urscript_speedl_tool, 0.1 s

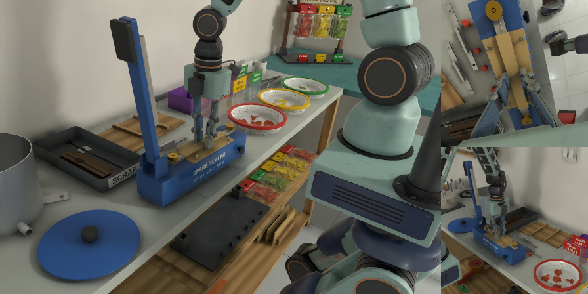R -11 431 814, 0 100 0, 80 0 -60, 23. Base. Camera 1307, 3 49 87, 100 -7 0

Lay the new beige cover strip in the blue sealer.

speedl(in_tool([0.000, 0.000, 0.000, 0.00, 0.00, 0.00]), a=5)
rq_move(193)
set_base([0.000, 0.000, 0.00])
